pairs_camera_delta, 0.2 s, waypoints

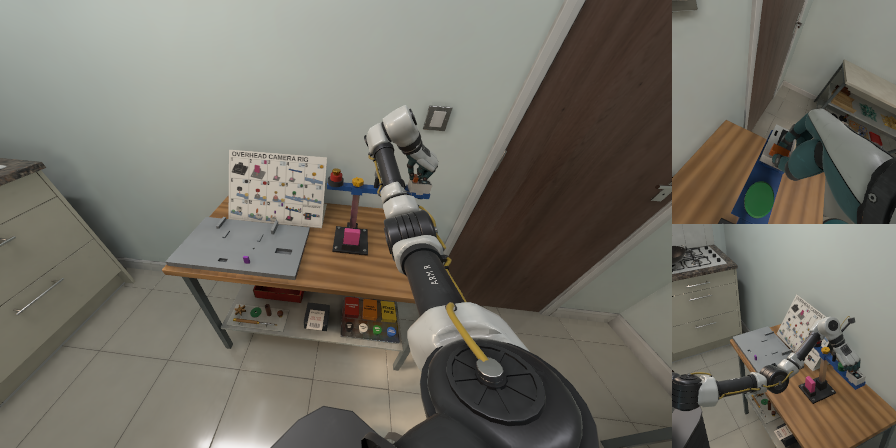R 270 -157 754, -2 55 83, 100 9 -3, 1, tips 17 35 124, 17 56 125, 7 45 62, -10 43 56, -22 41 51. Base. Head -41 36. Camera 646, 5 -77 -63

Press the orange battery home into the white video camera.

position x=-2 y=+12 z=+9 rotation rx=-0.9 ry=-0.2 rz=+0.1 grip=-1 thumb thumb_x=+3 thumb_y=+29 thumb_z=-13 index index_x=+5 index_y=-29 index_z=-15 middle middle_x=+0 middle_y=+0 middle_z=+0 ring ring_x=+0 ring_y=+0 ring_z=+0 little little_x=+0 little_y=+0 little_z=+1 | base forward=+0 left=+0 turn_left=+0.0 | head pan=+0.1 tilt=+0.0
